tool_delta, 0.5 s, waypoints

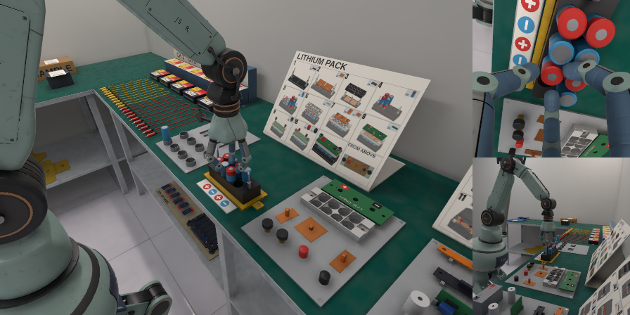R -36 408 556, -1 100 0, 91 1 40, 30, tips 0 -23 147, 20 12 147, -19 12 147. Base. Camera 490, -3 57 82, 100 5 0

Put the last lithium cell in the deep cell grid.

R540487471500500503505t500497500i502501500m497501500 B500500500
